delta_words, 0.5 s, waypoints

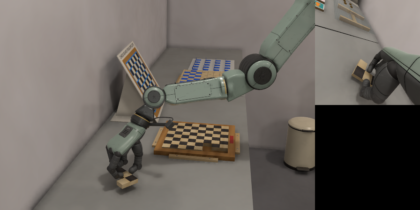R -102 627 1076, -3 100 -2, -78 -3 -63, 12, tips 22 34 130, 24 76 131, 8 54 76, -14 52 67. Base. Camera 660, 0 34 94, 100 0 0

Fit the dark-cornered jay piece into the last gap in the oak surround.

R right 36 up 20 away 24 cw 16 close 12t502515493i502484492m500500500r500500500 B500500500
